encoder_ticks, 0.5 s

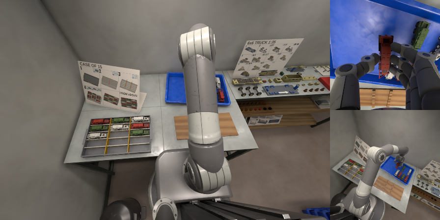R joints -9 45 -30 80 2 71 43, 696 -126 120, 1 -5 -100, 5 -100 5, 21, tips 0 -24 176, 30 20 178, 0 20 178, -30 20 178. Torso joints 695. Base. Head -5 57. Camera 10 151 770, 54 -4 -84, -8 -100 0
1947,2559,1706,2954,2069,2851,2543,21,0,-24,176,30,20,178,0,20,178,-30,20,178,695,0,0,2048,1996,2701

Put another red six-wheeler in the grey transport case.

1831,2380,1775,3235,2010,2669,2373,6,0,-4,168,30,9,175,0,11,174,-30,10,174,695,0,0,2048,1996,2701
